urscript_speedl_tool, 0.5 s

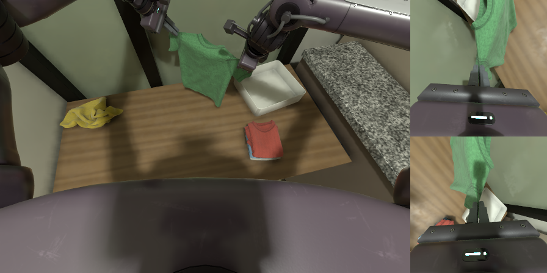R 132 403 486, -6 83 55, 36 -50 79, 3. L -113 382 618, 48 82 32, -36 52 -78, 3. Base. Head 0 64. Camera 721, 0 90 43, 100 0 0

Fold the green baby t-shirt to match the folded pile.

speedl(in_tool([-0.007, -0.098, 0.022, 0.08, -0.02, 0.02]), a=5) # right
rq_move(254) # right
speedl(in_tool([-0.010, 0.105, 0.029, -0.08, -0.04, -0.02]), a=5) # left
rq_move(255) # left
set_base([0.000, 0.000, 0.000])
set_head([0.00, 0.00])
